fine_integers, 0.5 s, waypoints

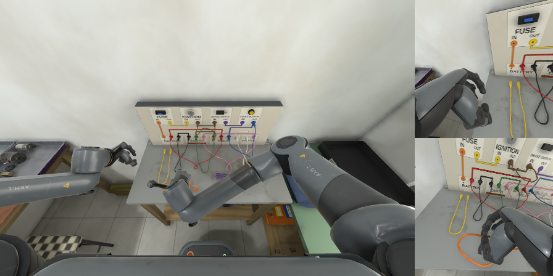R 382 150 89, 0 40 -91, 94 -31 -13, 0, tips 19 39 106, 25 53 107, 6 45 63, -14 43 56. L 469 329 167, 12 -35 -93, -82 -56 11, 11, tips 17 -27 108, 26 -65 109, 6 -44 75, -13 -40 67. Base. Head 0 49. Camera 128 0 700, 66 0 -75, 0 -100 0
38157,14959,8867,-22745,-16053,-3429,0,1857,3897,10631,2453,5312,10730,560,4491,6342,-1356,4278,5610,46851,32857,16654,25357,-13008,3954,1076,1740,-2722,10791,2564,-6528,10871,560,-4367,7500,-1313,-4046,6657,0,0,0,22,8504

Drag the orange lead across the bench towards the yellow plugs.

37702,19802,1556,-23235,-16052,-3128,0,1855,4280,10444,2461,4994,10609,560,4442,6376,-1335,4205,5659,46858,32837,16663,25349,-13007,3960,1078,1738,-2648,10763,2572,-6522,10876,560,-4344,7498,-1337,-4008,6635,5,0,2,43,8508
